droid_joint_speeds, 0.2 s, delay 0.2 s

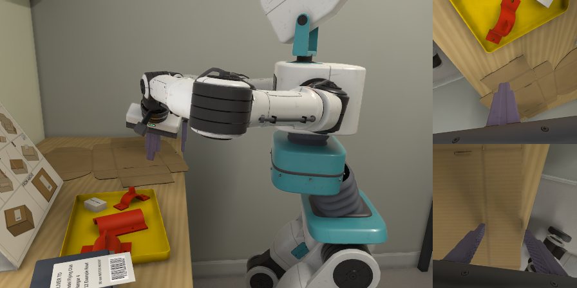R joints 82 43 -79 92 -97 94 -60, 513 -227 835, 4 1 -100, -95 -32 -4, 81. L joints 100 56 -96 114 -80 54 -28, 479 105 913, 25 -53 -81, 97 15 21, 0. Torso joints 267. Base. Camera 181 967 1201, 12 -95 -27, -99 -14 3

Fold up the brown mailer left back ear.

[-0.07, 0.01, 0.05, -0.35, -0.47, -0.58, 0.02, 0.99, 0.09, -0.74, -0.19, -0.54, -0.33, 0.41, 0.66, 1.00, 0.000, 0.000, 0.000, 0.00]
